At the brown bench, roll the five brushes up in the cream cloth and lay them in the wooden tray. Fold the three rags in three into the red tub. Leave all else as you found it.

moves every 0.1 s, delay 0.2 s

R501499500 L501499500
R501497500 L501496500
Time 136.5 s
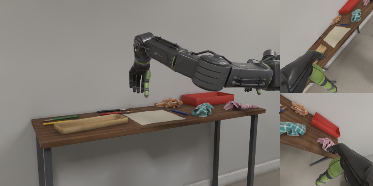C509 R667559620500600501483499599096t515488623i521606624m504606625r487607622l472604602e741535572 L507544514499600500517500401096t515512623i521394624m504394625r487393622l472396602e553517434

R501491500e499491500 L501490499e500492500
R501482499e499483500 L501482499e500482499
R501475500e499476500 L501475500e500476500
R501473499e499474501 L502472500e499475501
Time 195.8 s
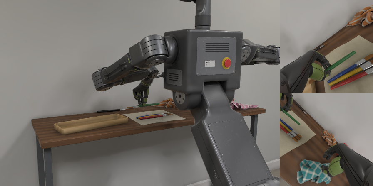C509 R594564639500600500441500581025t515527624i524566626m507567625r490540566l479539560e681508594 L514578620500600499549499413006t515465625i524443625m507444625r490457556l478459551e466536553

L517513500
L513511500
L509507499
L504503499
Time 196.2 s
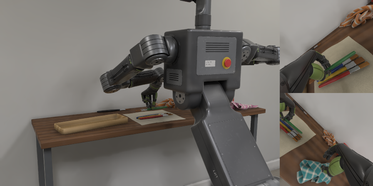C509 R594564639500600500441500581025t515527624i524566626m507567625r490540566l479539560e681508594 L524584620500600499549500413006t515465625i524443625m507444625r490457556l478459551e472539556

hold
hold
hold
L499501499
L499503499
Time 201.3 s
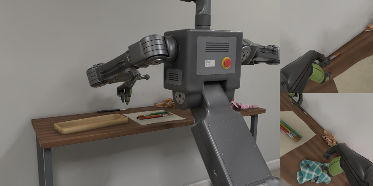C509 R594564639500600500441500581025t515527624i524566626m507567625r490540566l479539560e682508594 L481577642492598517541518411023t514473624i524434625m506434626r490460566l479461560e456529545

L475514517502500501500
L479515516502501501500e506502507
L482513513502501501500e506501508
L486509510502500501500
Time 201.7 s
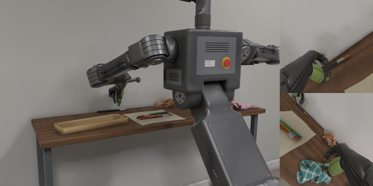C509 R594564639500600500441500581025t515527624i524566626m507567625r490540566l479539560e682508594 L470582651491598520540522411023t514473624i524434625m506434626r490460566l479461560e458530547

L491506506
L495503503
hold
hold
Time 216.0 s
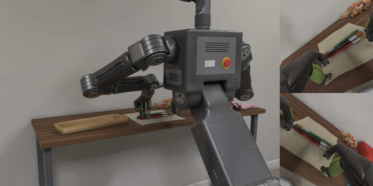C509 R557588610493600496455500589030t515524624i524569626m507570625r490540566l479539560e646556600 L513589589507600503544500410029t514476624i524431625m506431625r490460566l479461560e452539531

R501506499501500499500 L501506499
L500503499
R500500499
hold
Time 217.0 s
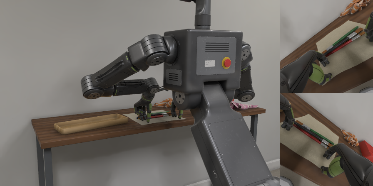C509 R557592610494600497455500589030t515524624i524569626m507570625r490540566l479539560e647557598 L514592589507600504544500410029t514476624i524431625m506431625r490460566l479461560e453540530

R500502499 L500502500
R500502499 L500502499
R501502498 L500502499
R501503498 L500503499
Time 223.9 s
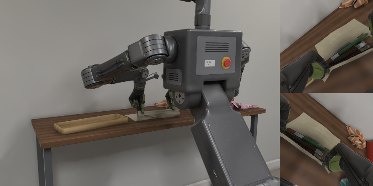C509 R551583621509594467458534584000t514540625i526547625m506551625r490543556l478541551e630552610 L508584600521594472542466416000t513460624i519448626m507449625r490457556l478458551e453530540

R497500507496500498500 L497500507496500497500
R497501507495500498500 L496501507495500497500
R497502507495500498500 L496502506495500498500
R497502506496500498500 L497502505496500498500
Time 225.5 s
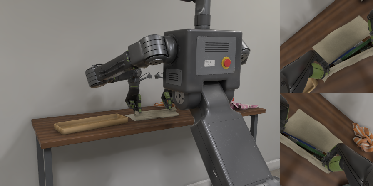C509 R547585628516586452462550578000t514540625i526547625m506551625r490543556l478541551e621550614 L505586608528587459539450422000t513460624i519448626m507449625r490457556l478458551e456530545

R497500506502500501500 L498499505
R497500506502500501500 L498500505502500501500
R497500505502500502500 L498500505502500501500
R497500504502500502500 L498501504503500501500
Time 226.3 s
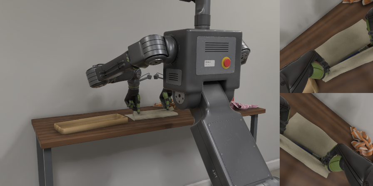C509 R545586633513590458460544580000t514541625i526547625m506551625r490543556l478541551e621550614 L503587612526590464540457419000t513460624i519448626m507449625r490457556l478458551e456530546

R499501502502500501500 L499501502502500501500
R499500502 L500500501
L500500500
hold
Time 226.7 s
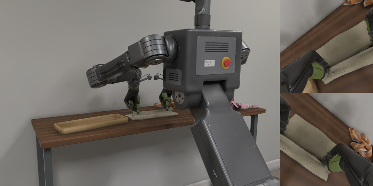C509 R544587634512591460459541582000t514541625i526547625m506551625r490543556l478541551e621550614 L502588613524591467541459418000t513460624i519448626m507449625r490457556l478458551e456531546

hold
hold
hold
R501499499
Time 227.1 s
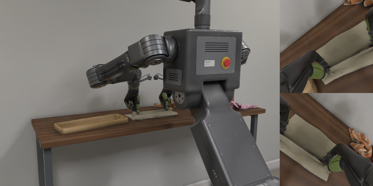C509 R544587634512591460459541582000t514541625i526547625m506551625r490543556l478541551e621550614 L502588614524591467541459418000t513460624i519448626m507449625r490457556l478458551e457531546

hold
hold
Rt504530486m499487493
R501499500t503521491i495495498m500493496r500499502l500499501
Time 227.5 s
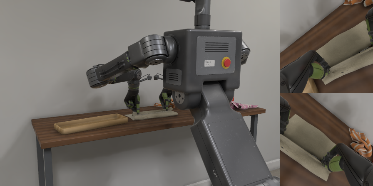C509 R544587634512591460459541582000t514541625i526547625m506551625r490543556l478541551e621550614 L502588614524591467541459418000t513460624i519448626m507449625r490457556l478458551e457531546

Rt501502497i498508501m500505499r500499504l501499503
Rt500489499i499516501m499513500r500498508l501498507
Rt501487500i500513499m500514501r500499505l500499505
Rt501487501i500515499m500511501l500499503
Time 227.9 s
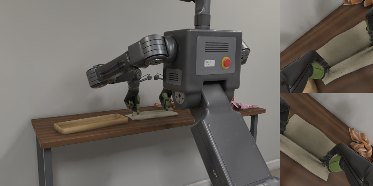C509 R544587635512591460459541582000t515540623i524553627m506556624r490541560l479540554e621550614 L502588614524591467541459418000t513460624i519448626m507449625r490457556l478458551e457531546

Rt500494501i500508500m500504501r500500502l500500502
Rt500499500i500503500
Rr500500502
Rr500500502l500500502
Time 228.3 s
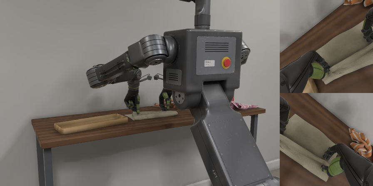C509 R544587635512591460459541582023t515528624i524566625m507566626r490541564l478539558e621550614 L502588614524591467541459418000t513460624i519448626m507449625r490457556l478458551e457531546

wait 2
Lt505474488i501515494m498511494r500500501l500500501
Lt504488495i503505497m499501497r500501504
Lt503505499i504491500m500489500r500502508l501501504
Lt502512500i503485501m502485501r500501506l501502505
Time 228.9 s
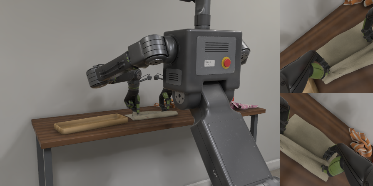C509 R544587635512591460459541582022t515528624i524565625m507566626r490541566l478539560e621550614 L502588614524591467541459418000t513460624i520449626m504449625r490457556l478458551e457531546

Lt502514501i502485500m502485501r500501503
Lt500510501i501492500m501493501r500500502
Lt500503500i500498499m500499500r500500502l500500502
Lr500500502
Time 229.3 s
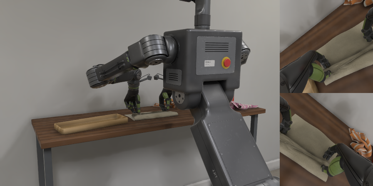C509 R544587635512591460459541582022t515528624i524565625m507566626r490541566l478539560e621550614 L502588614524591467541459418021t515471624i524435626m507434625r490459563l479460556e457531546

Ll500500502
Lr500501501
hold
Ll500501501
hold
R500497499t500487500i500513500m500512499 L500497499t500512500i500488500m500487500
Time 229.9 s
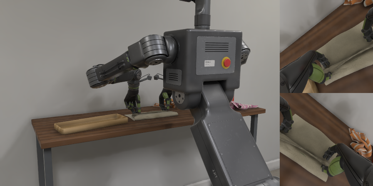C509 R544587635512591460459541582022t515528624i524565625m507566626r490541566l478539560e621550614 L502588614524591467541459418022t515472624i524434625m506435625r490460566l478461559e457531546

R500494499t500476500i500524500m500523499 L500494499501500500500t500524500i500476500m500477500
R500490499501500501500 L500490500502500500500m500478500
R500488498502500502500m500513500 L501487499502500500500
R500489496503500503500 L503488498504499501500
R500491494504500505500 L505491496507499501500t500501500m500499500
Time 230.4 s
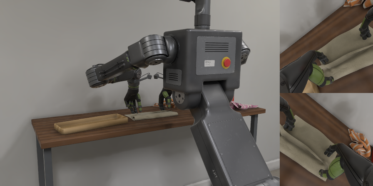C509 R544584635511591461459540582065t515507624i524587625m507587625r490541566l478539560e621549614 L502585614524592468541461418066t515493624i524412625m506413626r490460566l478461560e456529545

R501494491505501506500 L506494494508500501500e494498492
R501495489506501507500 L507496492509500501500
R501496488506501507500 L507496492509499501500
R501497488506501507500e514503495 L507497492509499501500
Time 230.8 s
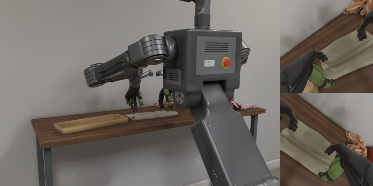C509 R544581632504594467457531585070t515504624i524589625m507589625r490541566l478539560e626551612 L504582612523595478542470414070t515496624i524411625m506410626r490460566l478461560e453529542

R501497489506500507500 L507497493509499501500
R501498489506500507500 L508497493509499500500
R501497489506501507500 L507497492509499500500
R501497489506501507500 L507497492509499501500
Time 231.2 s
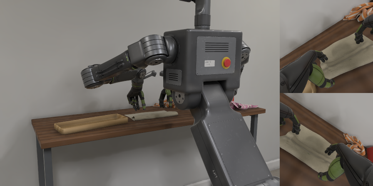C509 R544580628493597476455518587070t515504624i524589625m507589625r490541566l478539560e632553610 L507581610523597491543482412070t515496624i524411625m506410626r490460566l478461560e452531537

R501497489506501507500 L507497493509499501500
R501497490505501506500 L507497494508500501500
R501498492504500505500 L506498494507500501500
R501498494503500504500 L504498496505500500500
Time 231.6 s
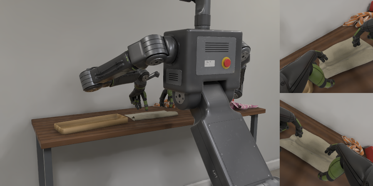C509 R543579624483597485455505589070t515504624i524589625m507589625r490541566l478539560e637555606 L510580608522597505544494411070t515496624i524411625m506410626r490460566l478461560e451534533

R501499496502500502500 L502498497503500500500
R500499498 L501499498
hold
hold
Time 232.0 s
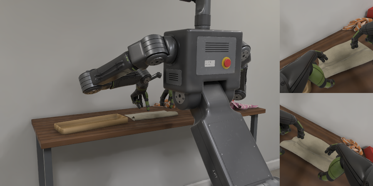C509 R543579622478597489455500589070t515504624i524589625m507589625r490541566l478539560e639556604 L512579606522597511544500410070t515496624i524411625m506410626r490460566l478461560e451535532

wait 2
Lt500504500i499495501m500497500r500501505l501500501
Lt500510500i498489500m499492500r499498527l502503513
Lt500514499i498489500m498487500r496472551l499491538
Lt500512499i498490499m498487500r497442549l493459547
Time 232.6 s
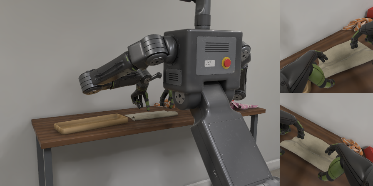C509 R543579622479597489455500589070t515504624i524589625m507589625r490541566l478539560e639556604 L512579606522597511544500410074t515498624i523407626m506409626r490461569l479461560e451535532

Lt500507499i499494499m499491500r499442528l492435528
Lr500459505l494446506
Lr501482498l499472494
Lr500491499l500491496
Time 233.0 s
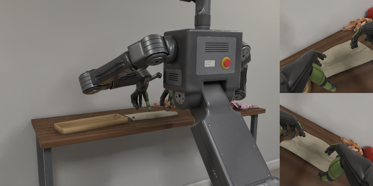C509 R543579622479597489455500589070t515504624i524589625m507589625r490541566l478539560e639556604 L512579606522597511544500410096t515512623i521395625m504395626r487406623l472413609e451535532

Ri500501500 Ll500496498
Rt500496501i499505501m499503500r499500503l501499501 Lr500499500
Rt500490500i498508501m499508500r499501525l502497513
Rt500486499i497513499m498513500r496526551l499509538
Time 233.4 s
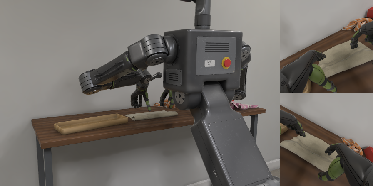C509 R543579622479597489455500589070t515504624i524589625m507589625r490541566l478539560e639556604 L512579606522597511544500410096t515512623i521395624m504394626r488393622l472396603e451535532

Rt500488498i498509499m498514500r497555551l494540546
Ri499507499r498563529l491566528
Ri500504499
Rr501516498l499529494
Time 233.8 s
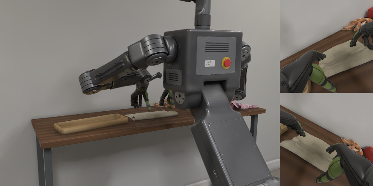C509 R543579622479597489455500589096t515490623i521603625m504604626r486576622l475560606e639556604 L512579606522597511544500410096t515512623i521395624m504394626r488393622l472396602e451535532

Rr500506499l500509495
hold
hold
hold
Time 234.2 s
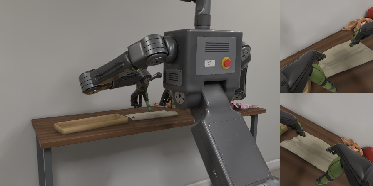C509 R543579622479597489455500589096t515488623i521602625m504606625r487607622l472601604e639556604 L512579606522597511544500410096t515512623i521395624m504394626r488393622l472396602e451535532

hold
hold
hold
hold
hold
hold
hold
hold
hold
hold
hold
hold
hold
hold
hold
hold
Rl500503498
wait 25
Ri500503499
hold
hold
R499502501t500511502i500491501m500491500r500491500l500491504 L500502501t500491501i500509501m500509499r500509500l501507504
R498505503i500488501m500488500r500488500 L499505503t500489501i500512501m500512499r500512500l501509505
R497508504500501500500m500488500r500489500l500495503 L499509506t500487501i500513501m500511500r500511500l501509504
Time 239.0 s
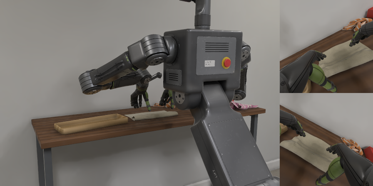C509 R543579622479597489455500589096t515488623i521604625m504606625r487606622l473601604e639556604 L512579606522597511544500410096t515512623i521395624m504394626r488394622l472396602e451535532

R496509505t500505500i500496498m500495500r500496500l499500500 L499511507500499500500t500495500i500504500r500504500l500504502
R496511506t500504500i500501499m500495500r500496500 L499512506t500499500i500499500m500501500r500505500l500503501
R497512504t500504500i500499500r500496500 L499512505t500492501i500503500m500503500e502502502
R498513502t500504500i500498500m500498500 L499513503t500497500i500502500
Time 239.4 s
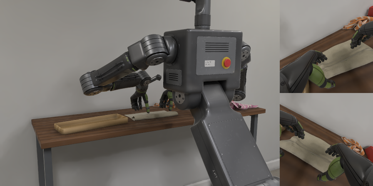C509 R542583625478597489456500590078t515500625i521591626m504594625r487594622l473593608e638557603 L511584609521597511545500411076t515499624i521408626m504407625r488406622l473407608e452537532

R499513501t500513501i500492500m500497500 L499513501t500489500i500504500
R500511500t500504500i500499500m500498500 L500512500t500502500i500499500
R500508500t500498500m499500500 L500507500t500503500i500500499l500501500
R500503500m500501500 L500504499
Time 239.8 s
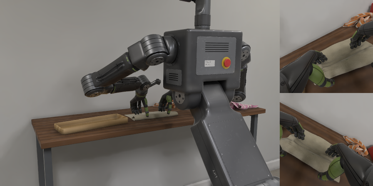C509 R541589626479597489456500590065t515508625i521587626m504590625r487591622l472592608e638558601 L511590610521597511545500411067t515492625i521410626m504409625r488409622l473408608e453539532

Ll500501501
hold
Li500500501
Rt500504500i500496500m500494500r500495500l500493501 Lt500496500i500508501m500506500r500505500l500506501
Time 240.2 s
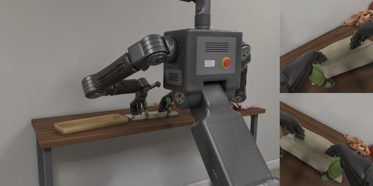C509 R541591626478597489456500590071t515504625i521590626m504590625r487591622l472592608e638559601 L511592611522597511545500411071t515496625i521410625m504409625r488409622l473409608e454540532

Rt500510500i500490500m500488500r500489500l500484501 Lt500490500i500514501m500512500r500511500l500513501
Ri500490500m500488500r500488500l500485501 Li500511500m500512500r500511500l500512500
Rt500509500i500490500m500488500r500488500l500495500 Lt500491500i500511500m500512500r500512500l500509499
Rt500509500i500495500m500495500r500495500l500497500 Lt500491500m500505500r500505500l500503500
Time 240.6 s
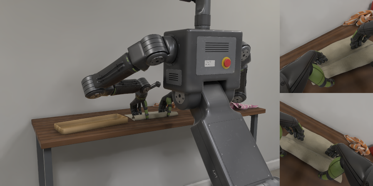C509 R541591626478597489456500590058t515510625i521583626m504582626r487583622l472581609e638559601 L511592611522597511545500411057t515491625i521420626m504417625r488417622l473419610e454540532

Rt500508500i500494500m500495500r500495500 Lt500492500m500505500r500505500l500502500
Rt500501499i500497499m500498499r500494500l500493500 Lt500498499i500503499r500508500l500506500
Rt500506499i500494499m500494499r500492500l500493500 Lt500493498i500507498m500505499r500510500l500508500
Rt500511498i500492499m500493499r500493500 Lt500494499i500507499m500505499r500509500l500507500
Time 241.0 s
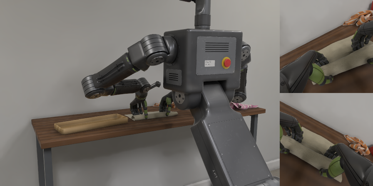C509 R541591626478597489456500590044t515516625i521575626m504576626r487575622l472576609e638559601 L511592610522597511545500411039t515481625i521428626m504426625r488425622l473425609e454540532

Rt500513498m500494499 Ll500504500
Rt500507499i500498500r500496499l500498500 Lr500503499l500503500
Rt500506499i500498499m500495499l500496500 Lt500495499i500503500m500503500r500503499l500503500
Rt500506499m500494499 Lt500496499l500503500
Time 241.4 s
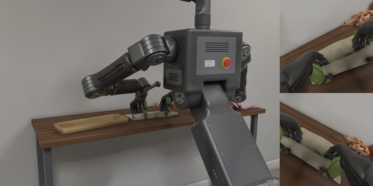C509 R541590626478597490456500590034t516521624i521567625m504572625r487569622l472569609e638559601 L511592611521597511545500411030t515478624i521434625m505431625r488433622l472433609e454540532

Rt500505500i500499500m500495500 Lt500497500i500502500r500502499
Rt500503500i500501501 Lt500498500l500502500
Rt499502500 Lt500499500
Rl501499500 Lr500501500
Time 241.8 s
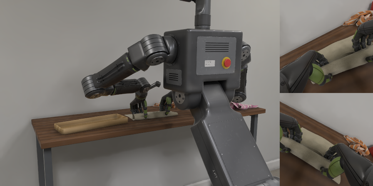C509 R541590626478597490456499590032t516521624i521566624m504570625r487566621l472566609e638559601 L511592611522597511545500411029t515478624i521435625m505433625r488434622l472436609e454540532

Rt499501500l501498500 Ll500501500
R500502499498500499500 L501499500499500499500t500499500i500501500
R500502499497500499500l500499500 L500499501497500499500
R500502500496500498500 L500499501496500498500
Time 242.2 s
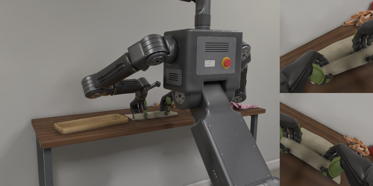C509 R541590626478597490456500590033t516520624i521567625m504570625r487566621l473564609e638558602 L511592611522597511545500411029t515479624i521435625m505433625r488434622l472437609e453540532

R500502500494500497500 L500498501495500497500
R500502501493500497500t500502500 L500498502494500497500
R499502502492500496500 L499498503493500497500
R499502502491500495500 L499498503493500496500
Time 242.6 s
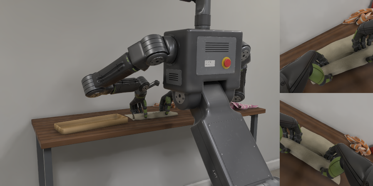C509 R540590627481597484456506589033t515519624i521567625m504568625r487566621l473564609e635558603 L510591611525597504545492411029t515479624i521436625m505433625r488434622l472438609e454538534

R499501501491500495500r500501501 L499498503492501496500
R499501501491500496500m500499500 L499498503492501496500
R499501502491500496500l500499500 L499497502492500496500e500492509
R499502502491500496500r500501501 L500497502492500495500
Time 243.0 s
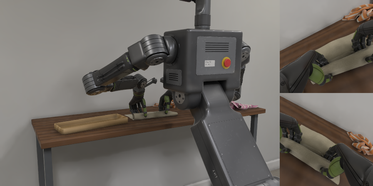C509 R540590628487595472456520588032t515520625i521567625m504567625r487565621l473564609e631556607 L510591612530595493543480412028t515478624i521436625m505433625r488435622l472438609e454536537

R499501501491500496500m500499501 L499498503492500495500
R499501501491500495500r500502501 L499498503492500496500
R499501502491500496500t500501500i500499500m500499500r500502501 L499498502492500496500
R499501502491500496500 L499498502492500496500
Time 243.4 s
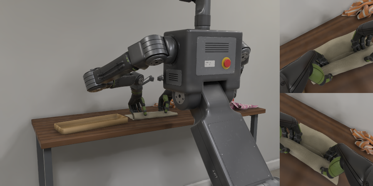C509 R539590629492592461458533585031t515521624i521567625m504566625r488563621l472563609e626555609 L509591613536591481542466416028t515478624i521436625m505433625r488435622l472438609e455534541

R499500502492500496500t500501500m500499500l500499500 L499498502492500496500
R498500502492500496500i500499500 L499498503492500496500
R498500502491500496500t500501500m500499500 L499499503492500496500
R499500502491500496500m500499500 L499499502492500496500
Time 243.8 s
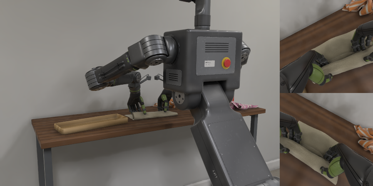C509 R539590630498586450460546580029t515522625i521566625m504565625r488562621l472562609e621553612 L509590614542586470539454421028t515478624i521436625m505433625r488435622l472438609e457533545

R499499502492500496500t499499500i500506500m500508500r500508500l500512500 L499499502493500496500
R499498502493500496500r500508500 L499499502493500496500t500501500i500492500m499494500r500492500l500488500
R499498501495500497500r500508500l500511500e492493505 L500499501494500497500
Rm500506501r500506500 Lr500494500l500490500
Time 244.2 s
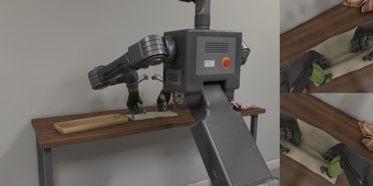C509 R538590631503579439464558573030t515522625i521569625m504567625r488567621l472568609e616551614 L509590615547579461537442427028t515478624i521436625m505433625r488435622l472438609e459532548

Rm500505501r499505500 L500499500500500500500m500498501
Rm499505501 Lm500498501
R500499499m499506501r499504501 L500499499500500500500r500498500
Rr500504501
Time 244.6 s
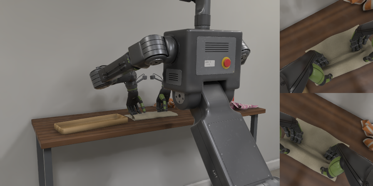C509 R538589631505577436465561571035t515521625i521572625m504570625r488572621l472575609e615550614 L509590615548577458535439429035t515479624i521428625m504429625r488428622l472426609e460532549

hold
Rr500503501
hold
Rt500490500i500511500m500515500r500514500l500511500 Lt500511500i500489500m501486500r500487500l500488500
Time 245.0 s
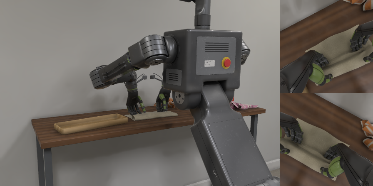C509 R538589631505577436465561571036t515521625i521572625m504573625r487574621l472575609e615550615 L509589615548577458535439429035t515479624i521428625m504428625r488427621l472426609e460532549

R500500499501500501500t500486500i500515500m500521499r500520500l501511500 L500498498501500501500t500514500i500486500m501480500r500481500l501488500
R500499497503500502500m500522499r500522499 L500498497503500501500m501480500r500480499
R500500496504500502500i500506500m500519499r500519499 L499499497504500502500m500483500r500483499l501497500
R500501496504500502500r500516499l500502500 L499500496505500502500m500486500r499486499l500497500
R500500495505500503500l500502500 L498499495506500503500
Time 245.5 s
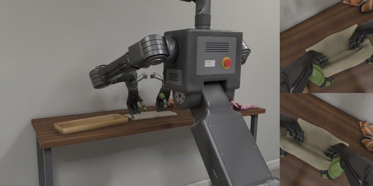C509 R538587630503579439464558573063t515508625i521586625m504587624r488585621l473586609e616550614 L509588615547579460536442427061t515492624i521415625m505415625r488415621l473414609e459532548

R500499494506500504500m500506501r499510500l500502500 L498498493506500504500m500493500r499493500
R499498493507500504500m500502501r499507500 L498496492507500504500m499497500r499496500
R499497492508499504500m501499501r499503500l500501500 L499495492508500503500m499501500r499500500
R500497492508499505500m500493501r499500500 L500496493508500503500m499507500r500507501
